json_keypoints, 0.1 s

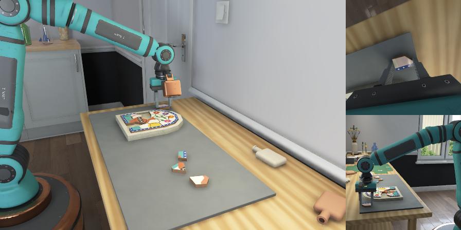R 634 -309 811, 0 0 -100, 86 -51 0, 50. Camera -158 -1074 1204, 69 62 -38, 67 -75 0
{"arm": {"points": [634.1, -309.5, 931.3, 604.2, -291.8, 811.2, 664.3, -327.1, 811.3]}}

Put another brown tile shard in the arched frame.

{"arm": {"points": [631.0, -310.2, 952.7, 602.1, -295.3, 832.7, 660.2, -324.9, 832.7]}}
